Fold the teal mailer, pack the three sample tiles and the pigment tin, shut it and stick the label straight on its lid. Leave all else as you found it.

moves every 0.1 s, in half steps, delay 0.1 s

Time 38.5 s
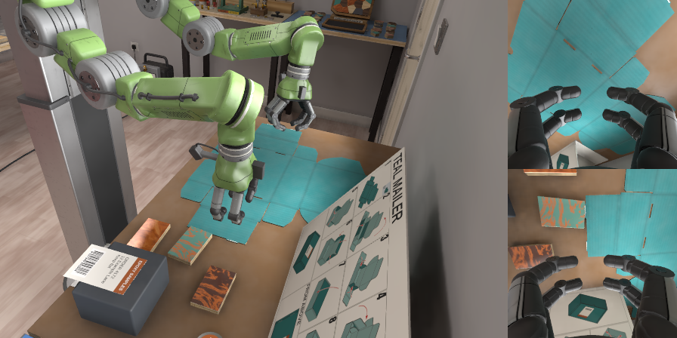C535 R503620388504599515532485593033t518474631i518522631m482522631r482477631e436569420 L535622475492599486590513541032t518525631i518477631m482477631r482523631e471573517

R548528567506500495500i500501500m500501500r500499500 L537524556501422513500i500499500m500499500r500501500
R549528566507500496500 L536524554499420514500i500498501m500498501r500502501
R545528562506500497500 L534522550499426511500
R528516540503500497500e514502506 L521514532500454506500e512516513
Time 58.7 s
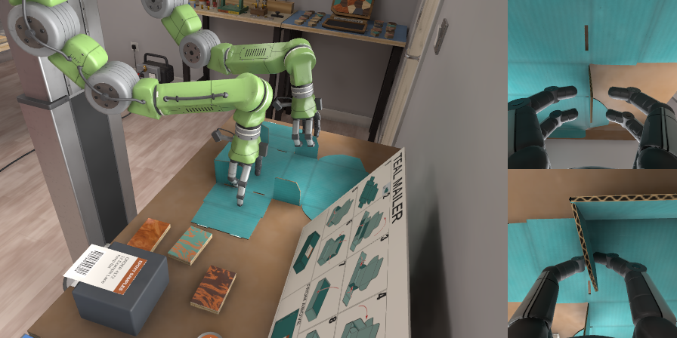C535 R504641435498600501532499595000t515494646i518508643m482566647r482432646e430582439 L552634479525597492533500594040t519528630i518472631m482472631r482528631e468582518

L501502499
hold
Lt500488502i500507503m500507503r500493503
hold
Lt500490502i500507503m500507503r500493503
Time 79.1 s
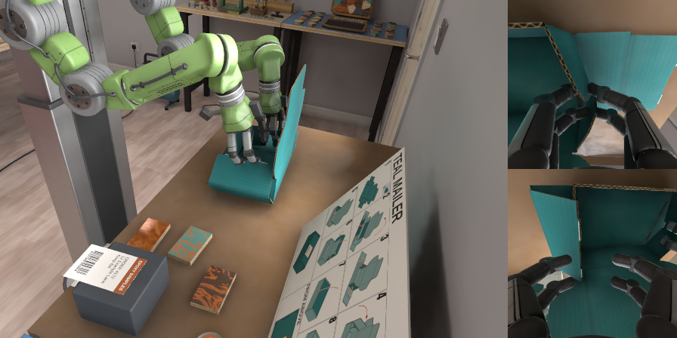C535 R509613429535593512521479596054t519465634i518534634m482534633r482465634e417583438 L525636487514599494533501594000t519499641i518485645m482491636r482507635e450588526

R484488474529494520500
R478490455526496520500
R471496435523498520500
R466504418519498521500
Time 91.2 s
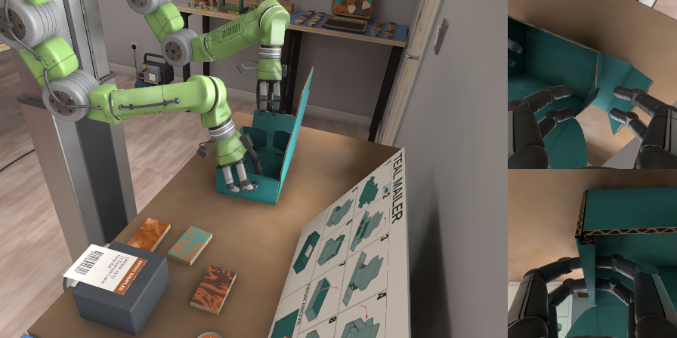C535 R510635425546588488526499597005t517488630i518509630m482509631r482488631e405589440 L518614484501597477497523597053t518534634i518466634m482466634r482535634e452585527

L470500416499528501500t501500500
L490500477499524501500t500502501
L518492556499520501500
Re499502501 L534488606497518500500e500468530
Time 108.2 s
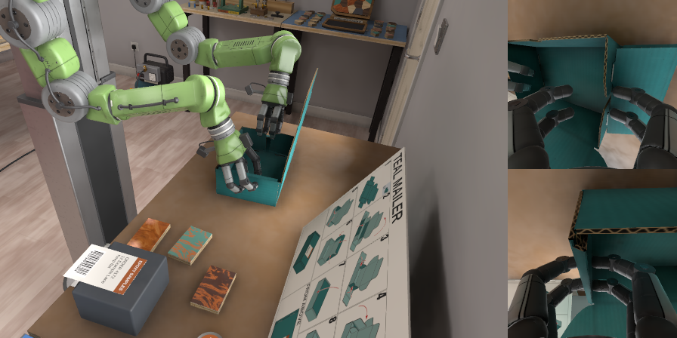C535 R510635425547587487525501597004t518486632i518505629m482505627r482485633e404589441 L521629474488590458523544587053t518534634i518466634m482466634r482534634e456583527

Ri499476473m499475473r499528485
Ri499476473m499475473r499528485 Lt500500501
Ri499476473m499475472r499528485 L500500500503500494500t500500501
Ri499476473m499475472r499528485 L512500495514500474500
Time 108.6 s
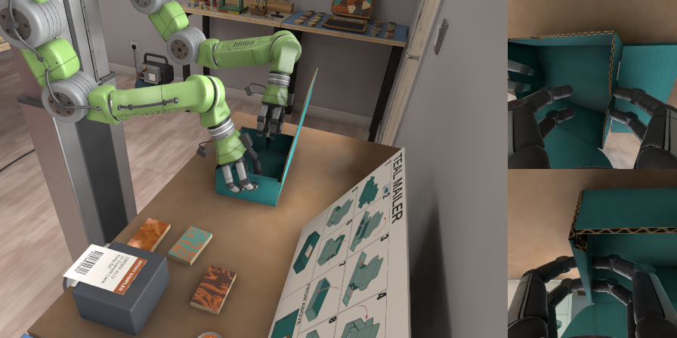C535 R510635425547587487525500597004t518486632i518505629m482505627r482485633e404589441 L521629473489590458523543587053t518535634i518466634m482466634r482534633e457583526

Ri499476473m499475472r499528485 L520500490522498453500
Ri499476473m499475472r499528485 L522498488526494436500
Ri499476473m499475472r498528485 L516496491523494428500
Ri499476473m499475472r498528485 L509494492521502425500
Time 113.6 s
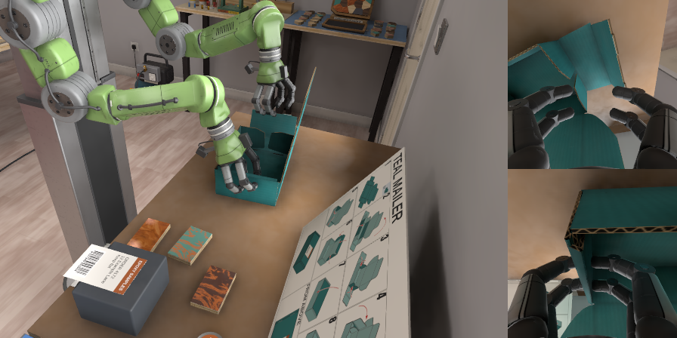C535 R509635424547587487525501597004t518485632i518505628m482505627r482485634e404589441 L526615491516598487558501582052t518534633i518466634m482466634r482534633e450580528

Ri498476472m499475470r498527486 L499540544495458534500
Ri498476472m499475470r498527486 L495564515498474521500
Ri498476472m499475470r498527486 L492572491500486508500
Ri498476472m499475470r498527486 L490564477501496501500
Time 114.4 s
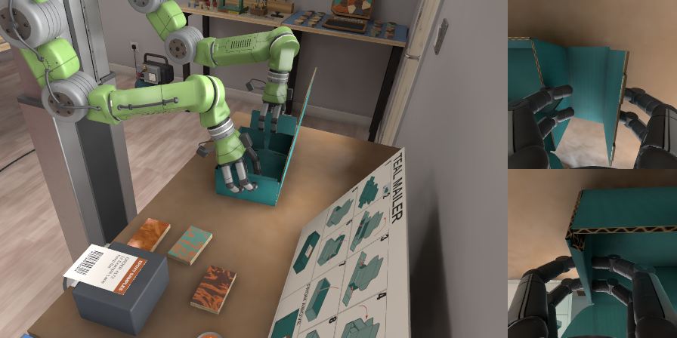C535 R509635425547587487525501597004t518485632i518505628m482505627r482485634e404589441 L523633492496599487525514596052t518534633i518466634m482466634r482534634e455583527

Ri498476472m498476470r497527486 L486492461504500499500
Ri498476472m498476470r497527486 L488486463
Ri498476472m498475470r497527486 L489484461496500501500t500500501
Ri498476472m498475470r497527486 L488486460493500501500
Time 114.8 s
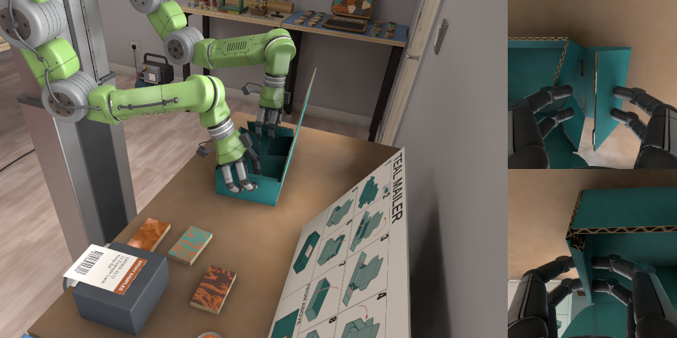C535 R509635425547587487525501597004t518485632i518505628m482505627r482485633e404589441 L521631484497600491525510596053t518535633i518466634m482466634r482535634e455582524

Ri498476472m498475470r497527486 L488490460491500502500
Ri498476472m498476470r497527486 L488496463491500502500t500499500
Ri498476472m498476470r497527486 L493498477
Ri498476472m498475470r497527486
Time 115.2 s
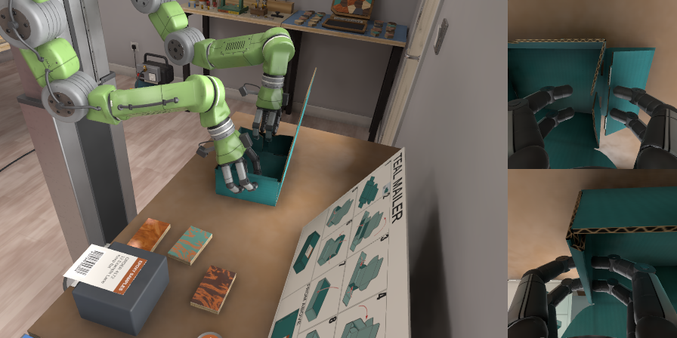C535 R509635425547587487525501597004t518485632i518505628m482505627r482485634e404589441 L519629475495599486525515596054t518535635i518466634m482466634r482535634e456582522

Ri498476472m498475470r497527486 L499498499497500500500t500499499
Ri498476472m498475470r497527486 L499500501
Ri498476472m498475470r497527486 Lt500499499
Ri498476472m498476471r497527487
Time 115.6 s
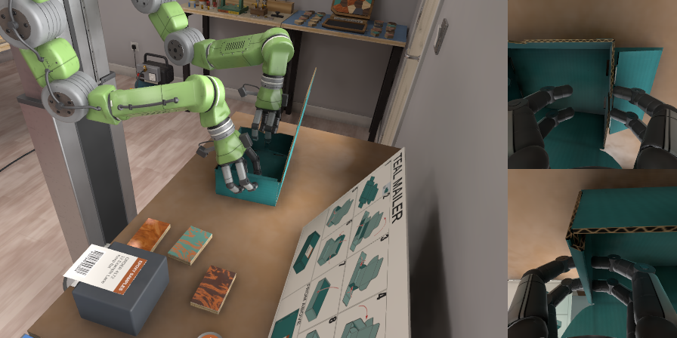C535 R509635425547587487525501597004t518485632i518505628m482505627r482485634e404589441 L518629474495599484525517595052t518534634i518466634m482466634r482534634e456582522

Ri498476472m498476471r497527487
Ri498476472m498475470r497527486 L496484501
Ri498476472m498475470r497527486 L493458504499500501500
Ri498476472m498475470r497527486 L495436515494498503500
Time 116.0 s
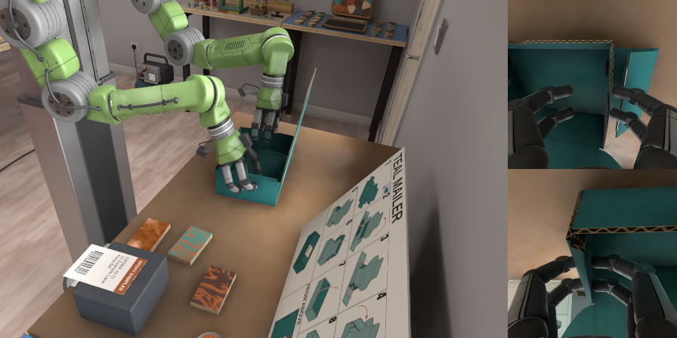C535 R509635425547587487525501597004t518485632i518505628m482505627r482485634e404589441 L518628474495599484525517595052t518534633i518466634m482466634r482534633e456582522

Ri498476472m498475469r497527486 L497428532491498502500t500500501
Ri498476473m498475470r497527487 L506438554487498504500
Ri498476472m498475470r497527486 L516462577483500505500
Ri498476472m498475470r497527486 L521482592481500506500
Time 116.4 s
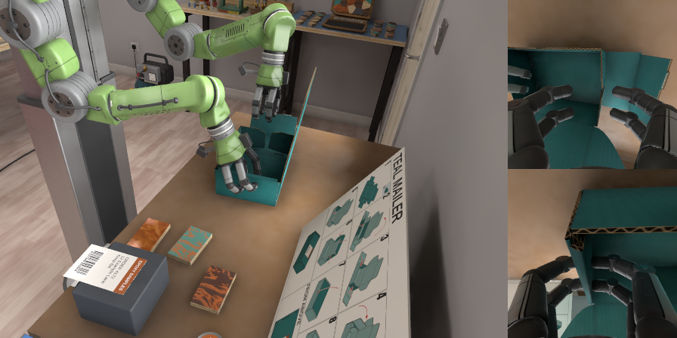C535 R509635424547587487525501597004t518485632i518505628m482505627r482485634e404589441 L518614481494597477524523594052t518534634i518466634m482466634r482534633e455579525

Ri498476472m498475469r497527486 L524490595481500506500
Ri498476472m498475470r497527486 L518492573487500504500
Ri498476472m498475470r497527486 L507496534494500503500
Ri498476472m498475470r497527486
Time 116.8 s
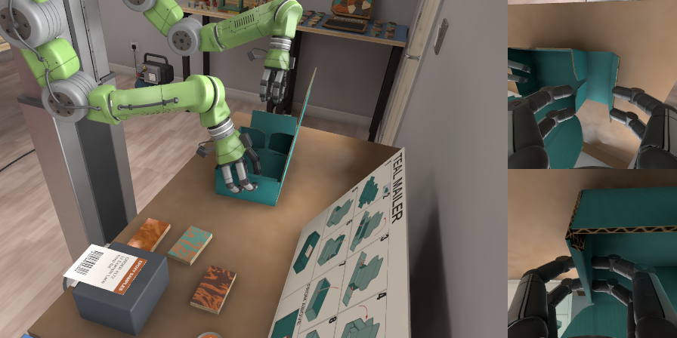C535 R509635425547587487525501597004t518485632i518505628m482505627r482485634e404589441 L523611499491593464523537590052t518534634i518466634m482466634r482534633e456577531

Ri498476472m498475469r497527486 L499500499
Ri498476472m498475469r497527486
Ri498476472m498475469r497527486 L503520506500500500500
Rt501518491i498476472m498475470r497527486 L509558513496500501500
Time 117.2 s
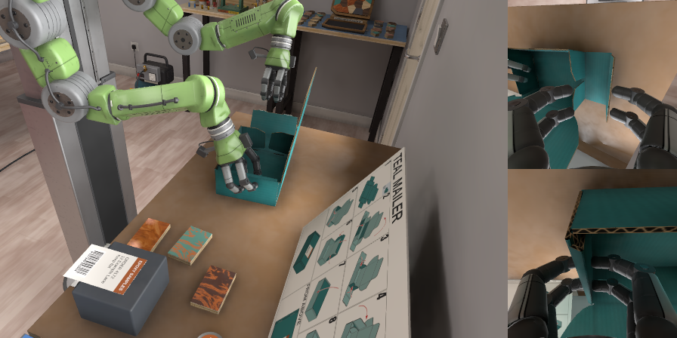C535 R509635424547587487525501597004t518485632i518505628m482505627r482485634e404589441 L523611499490593464522537590052t518534634i518466634m482466634r482534633e456577531

Ri498476472m498475470r497527486 L511584515491500502500
Ri498476472m498475470r497527486 L505590506489500502500
Ri498476472m498475469r497527486 L499586496487500501500
Ri498476472m498475469r497527486 L494578487492500500500
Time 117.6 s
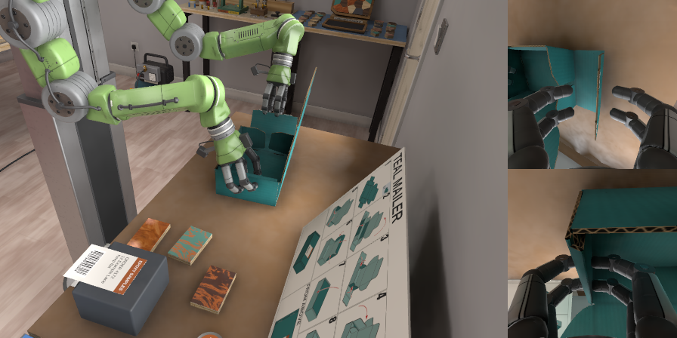C535 R509635425547587487525501597004t520485632i518505628m482505627r482485634e404589441 L525627501488591459522542588052t518534634i518466634m482466634r482534633e456582532

Ri498476472m498475469r497527486 L491562478496498498500
Ri498476472m498475469r497527486 L490538468
Ri498476472m498475469r497527486 L488518463
Ri498476472m498475469r497527486e501498499 L486502461e492512494
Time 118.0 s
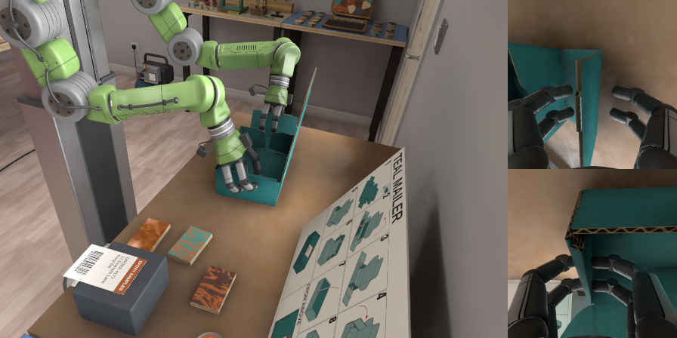C535 R509635425547587487525501597004t520485632i518505628m482505627r482485634e404589441 L523640497488589455522546586052t518534634i518466634m482466634r482534633e454586532

Ri498476472m498475469r497527486 L488488465501500499500e495510494
Ri498476472m498475469r497527486 L493472474504500499500e499502493
Ri498476472m498475469r497527486 L494466478513500496500t500500499r500499500e502496490
Rt499518491i498476472m498475469r497527486 L493468474526502493500t500499499e502494485
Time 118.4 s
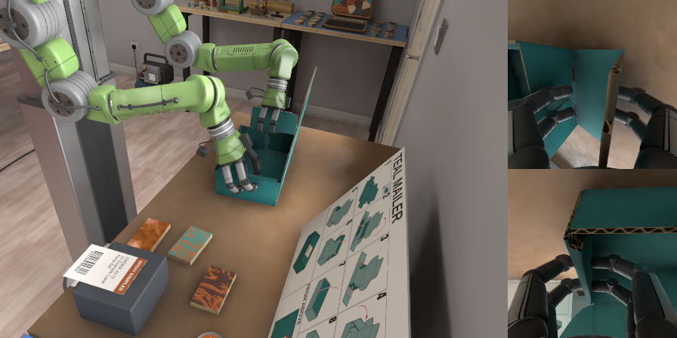C535 R509635424547587487526501597004t520485632i518505628m482505627r482485634e404589441 L521638490489590457522544587054t518535635i518466634m482466634r482536634e453587531

Ri498476473m498475470r497528486 L490470468532502490500r500497500e505492479
Ri498476473m499475470r497528486 L489472464530500492500t500496499r500496499e507490478
Ri498476473m499475470r497527486 L489476461520500495500r500494499e508492479
Ri498476473m499475470r497527487 L489478458t500495498e509494483
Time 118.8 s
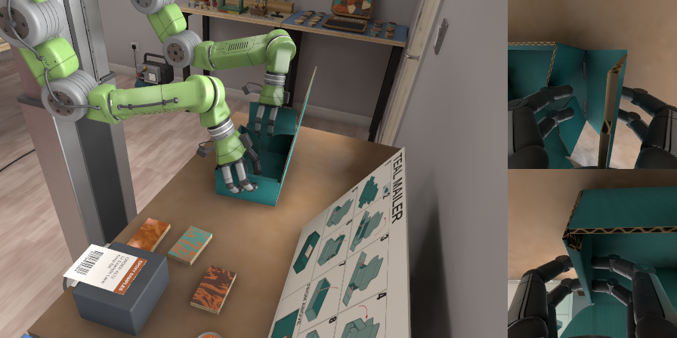C535 R509635424547587487526501597004t519485632i518505628m482505627r482485634e404589441 L520632485494597476524524594056t518538635i518466634m482466634r482538635e453586527

Ri498476473m498476471r497527487 L488484457496500501500t500494498r500493499e506498489
Ri498476473m498476471r497527487 L486490458490500504500r500493498e503500494
Ri498476473m498476471r497527487 L489496467490500504500t500494498r500493498e500502497
Ri498476472m499475469r497527486 Lt500493498r500493498e499502501
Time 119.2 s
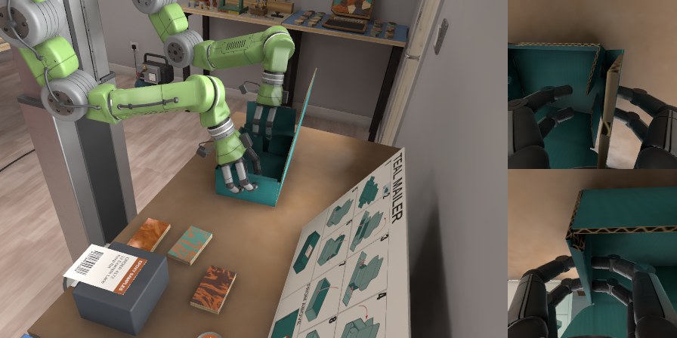C535 R509635424547587487525501597004t519485632i518505628m482505627r482485634e404589441 L518629477494597477524524594055t518537634i518466634m482466634r482537635e455585524

Ri498476473m498475470r497527487 L495504494496502501500r500493498
Ri498476473m498475471r497527487 Lt500495498
Ri498476473m498476471r497527486 L497506500497500500500
Ri498476473m498475470r497527486
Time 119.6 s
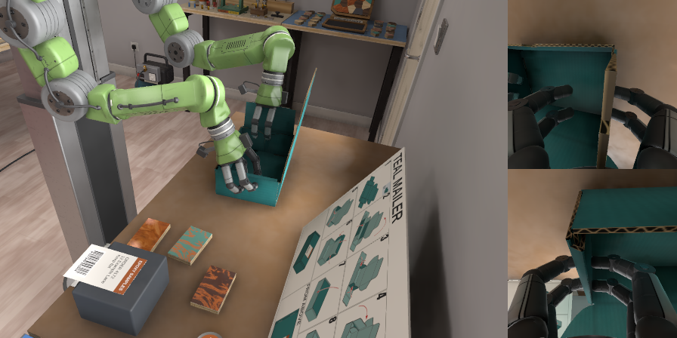C535 R509635424547587487525501597004t519485632i518505628m482505627r482485634e404589441 L518628474493597475524526594051t518533633i518466634m482466634r482533633e455584524

Ri498476473m498475470r497527486 Lt500498499r500497499
Ri498476473m498475470r497527486 L501494510
Ri498476473m498476470r497527486 L506468527497500500500t500499500r500498500
Ri498476473m498476470r497527486 L510444547493500501500
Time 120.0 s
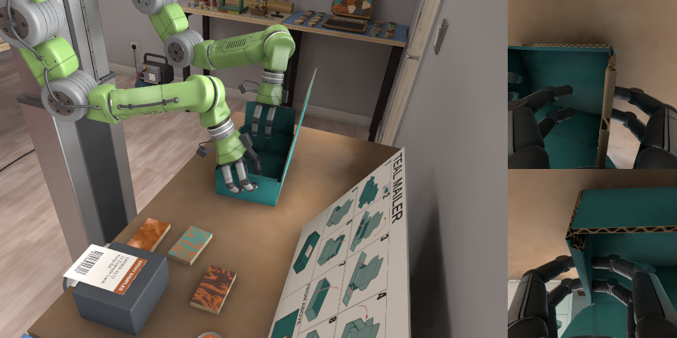C535 R509635424547587487525501597004t519485632i518505628m482505627r482485634e404589441 L518627476493596475524526594050t518532632i518466634m482466634r482532633e455584524

Ri498476473m498475469r497527486 L514430563489500502500t500501501
Ri498476473m498475469r497527486 L519436577487500504500t500502501r500500501
Ri498476473m498475470r497527486 L525452588487500504500t500502501r500502500
Ri498476473m498476470r497527486 L526474595488500505500r500503500
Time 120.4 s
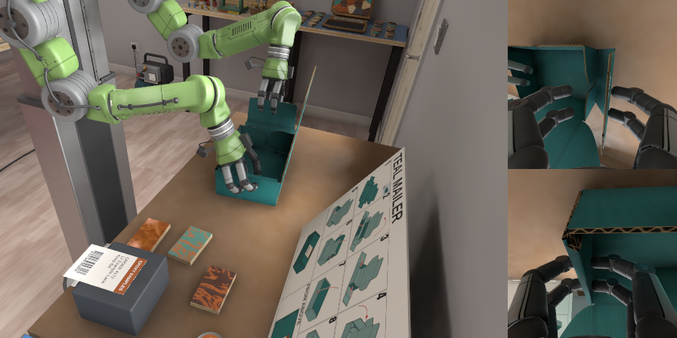C535 R509635424547587487525501597004t519485632i518505628m482505627r482485634e404589441 L521613489491594467523535591051t518533633i518466634m482466634r482531634e456581528

Ri498476473m498476470r497527486 L529492598491502502500t500501500
Ri498476473m498475470r497527486e500502500 L523502579496502501500t500501500e513474520
Ri498476473m498475470r497527486 L512502540
Ri498476473m498475470r497527486
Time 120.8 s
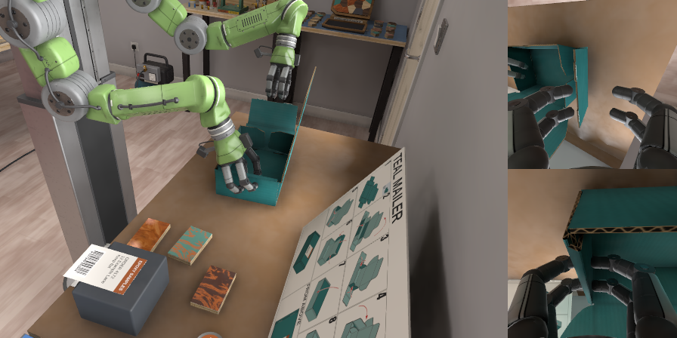C535 R509635425547587487525501597004t519485632i518505628m482505627r482485634e404589441 L527612507489591461523541588052t518534634i518466634m482466634r482534633e459577533

Ri498476473m498476470r497527486
Rt500518490i498476473m498475470r497527486
Ri498476473m498475470r497527486 L501510513
Ri498476473m498475470r497527486 L508528539
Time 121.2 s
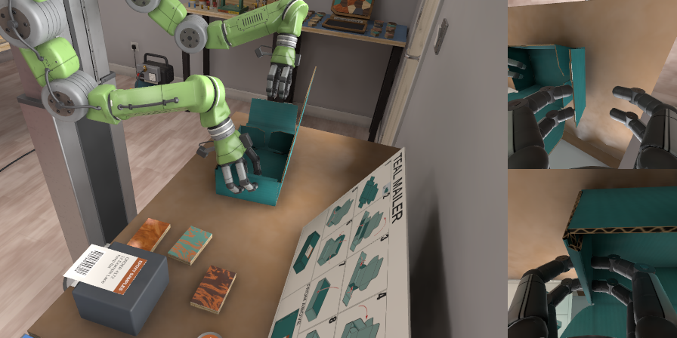C535 R509635424547587487525501597004t519485632i518505628m482505627r482485634e404589441 L527612507489592461523540589053t518534634i518466634m482466634r482534633e460576533

Ri498476473m498475470r497527486 L508550536499498501500
Ri498476473m498475470r497527486 L498568504496498501500
Ri498476473m498476470r497527486 L488566465493500501500
Ri498476473m498476470r497527486 L480540437494500500500
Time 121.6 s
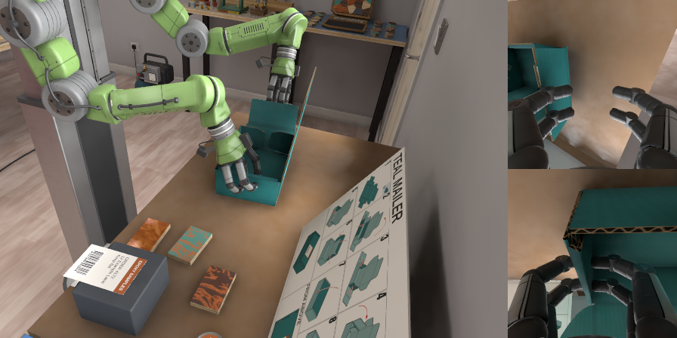C535 R509635425547587487525501597004t519485632i518505628m482505627r482485634e404589441 L528624511488591459522542588053t518534634i518466634m482466634r482534633e460579535

Ri498476473m498475470r497527486 L477514421494500500500
Ri498476473m498475470r497527486 L477500418
Ri498476473m498475470r497527486 L480502427494498500500
Ri498476473m498476470r497527486 L483514440494498500500
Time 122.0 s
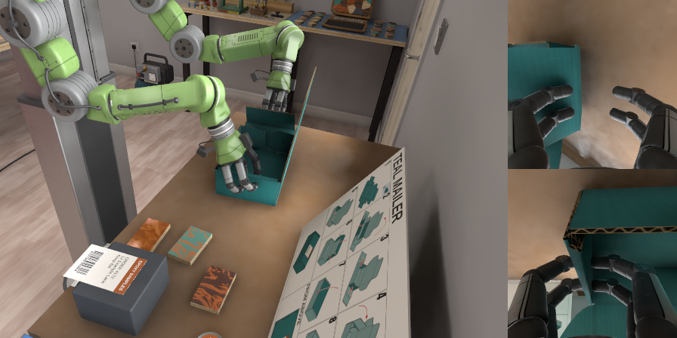C535 R509635425547587487525501597004t519485632i518505628m482505627r482485634e404589441 L524627495488589456522545586053t518534634i518466634m482466634r482534633e456583532

Ri498476473m498476471r497527486 L483516448
Ri498476473m498476471r497527486 L484506450500500500500
Ri498476474m498475471r497527487 L484498450
Ri498476473m498475470r497527486 L484494452i500500501
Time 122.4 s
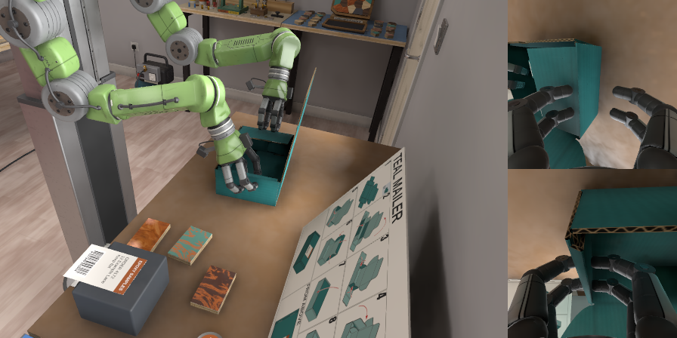C535 R509635425547587487525501597004t519485632i518505628m482505627r482485634e404589441 L521629483488588455521547586053t518534634i518466633m482466633r482534633e454584530

Ri498476474m498476471r497527487 L489496456504500499500m500499501
Ri498476473m498476471r497527486 L496500457506500497500
Ri498476473m498476471r497527486 L500502467506500497500m500499501
Ri498476474m498475471r497527487 L499500484
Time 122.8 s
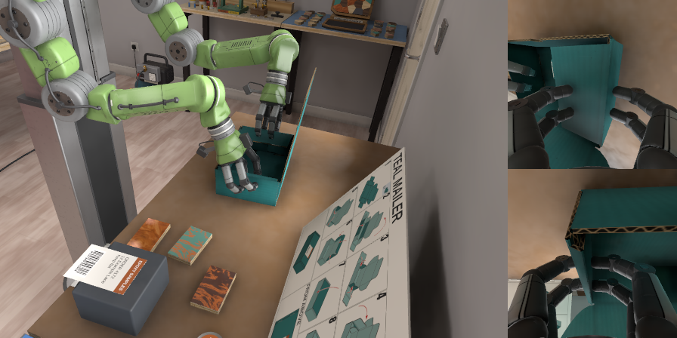C535 R509635425547587487525501597004t519485632i518505628m482505627r482485634e404589441 L520629474489590457522544587053t518534634i518466634m482465634r482534633e455584527

Ri498476473m498475469r497527486
Ri498476473m498475469r497527486 Lt500498500m500501499
Ri498476473m498475469r497527486
Ri498476473m498475470r497527486 L504502496506500489500t500497500m500501500r500498501
Ri498476473m498475470r497527486 L517502492517500465500
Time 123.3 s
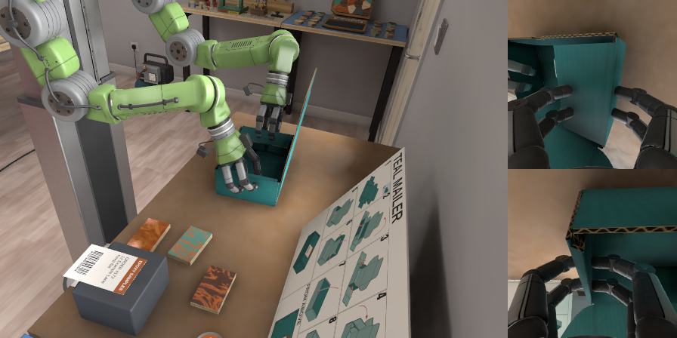C535 R509635424547587487525501597004t519485632i518505628m482505627r482485634e404589441 L520628473489590458522543588054t518536634i518466634m482466634r482536633e456584526

Ri498476474m498475470r497527486 L525502491525498445500
Ri498476474m498475470r497527486 L522498491526494430500r500498500
Ri498476474m498475470r497527486 L515496492524498425500t500498500r500498500
Ri498476474m498475470r497527486 L509494492522506423500
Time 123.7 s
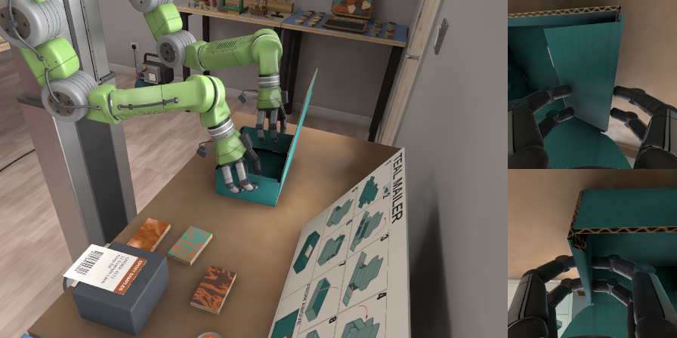C535 R509635424547587487526501597004t519485632i518505628m482505627r482485634e404589441 L525629472522594474531519593053t518534634i518465634m482466634r482535634e447586527

Ri498476474m498475470r497527486 L503498492525520432500r500498499
Ri498476474m498475470r497527486 L497506494531536445500r500499499
Ri498476474m498475470r497527486 L494512500539546462500i500501500r500501499
Ri498476474m498475470r497527486 L491516502545554478500i500501500
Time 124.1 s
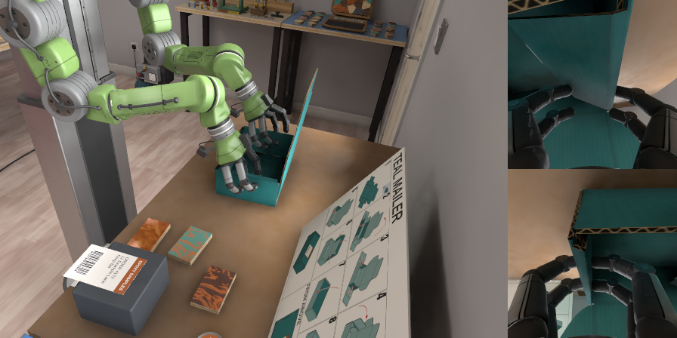C535 R509635424547587487526501597004t519485632i518505628m482505627r482485634e404589441 L527628470561578483545484588053t518534634i518465634m482466634r482533634e435589535

Ri498476474m498475470r497527486 L491516505550558495500r500501500
Ri498476474m498475470r497527486 L491514511552560512500i500502500
Ri498476474m498475470r497527486 L495510513550560522500
Ri498476474m498475470r497527486 L498506513544556525500
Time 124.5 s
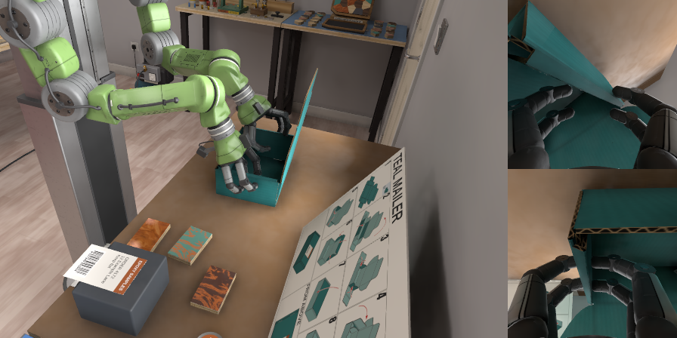C535 R509635424547587487526501597004t519485632i518505628m482505627r482485634e404589441 L526631471558580485574457551053t518534634i518465634m482466634r482534634e435588535

Ri498476474m498475470r497527486 L498504513537550520500
Ri498476474m498475470r497527486 L497504511531544510500
Ri498476474m498475470r497527486 L498498510518528490500t500500499i500504499
Rt500517491i498475474m498476471r497528486 L501494510502506463500
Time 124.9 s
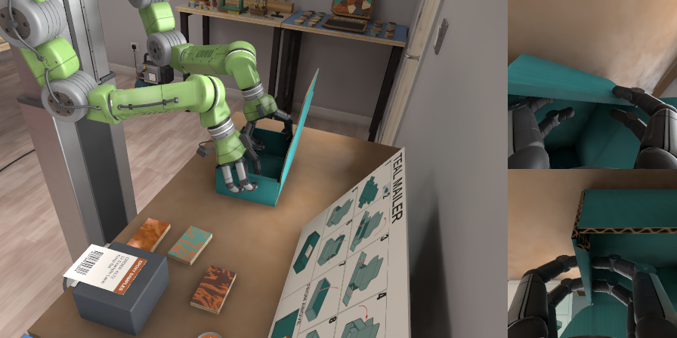C535 R509635425547588487526500596004t519486632i518506628m482505627r482485634e404589441 L525632473542590490591459511054t519535634i518464635m482466634r482534634e441586529

Rt500516491i498475474m498476471r497528486 L501490510496498447500
Ri498475474m498475471r497527486 L495486507496504442500t499496498
Ri498474473m498475470r497527486 L490492501507514454500i500508498
Ri498474473m498475471r497527486 L492504497522520477500t500500501i500509498
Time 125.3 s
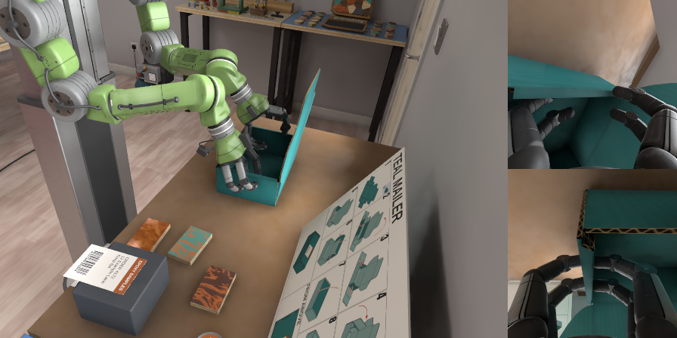C535 R509635425547587487526500596004t519487632i518506628m482506627r482485634e404589441 L526629474567574489575435513057t518534633i518461635m482466634r482534634e432588538

Ri498474473m498475471r497527486 L497516497526518493500t500501501i500510498
Ri498474473m498475471r497527486 L500524500
Ri498475473m498475471r497527486 L501530504i500509499
Ri498475474m498475471r497527486 L501534507
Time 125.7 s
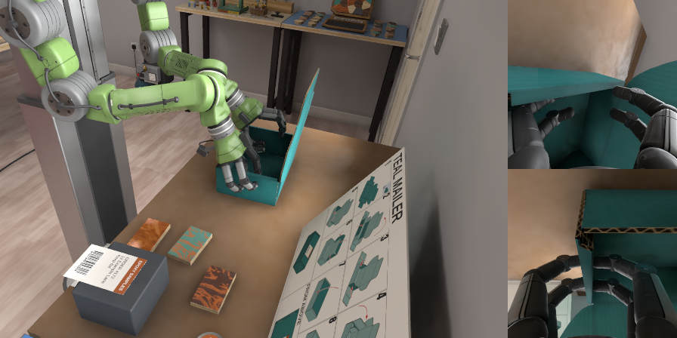C535 R509635425547587487526500597004t519487632i518506628m482506627r482485634e404589441 L525631472572569491569428498052t518534634i518467632m482466634r482534634e432588538

Ri498475474m498475471r497527486 L500536508i500504502
Rt500516492i498474473m499475470r497527486 L501536510i500501502
Ri498474473m499475470r497527486 L501536510t500494502i500499503
Ri498475474m499475471r497527486 Li500497503
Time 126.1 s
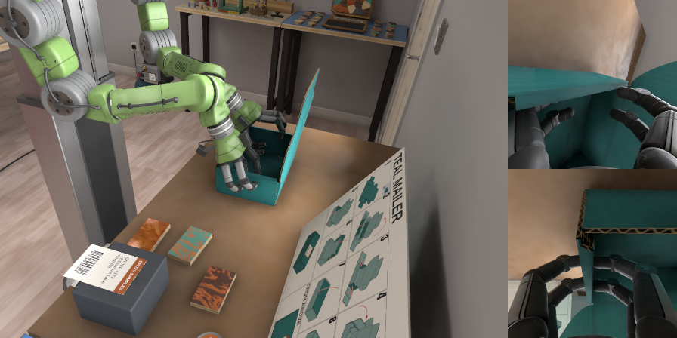C535 R509635425547587487526500597004t519487632i518507628m482506627r482485634e404589441 L525632472573568491568426497052t518540632i518472631m482466634r482534634e432588538

Ri498475474m499475471r497527486 Lt500491502i500496504
Ri498475474m499475471r497527486 Lt500489502i500494504
Ri498474473m499475471r497527486 Lt500488502i500493504
Ri498474473m499475471r497527486 L504518507500504503500t500487502i500491505
Ri498474473m499475471r497527486 L507492502501506504500t500486502i500490505
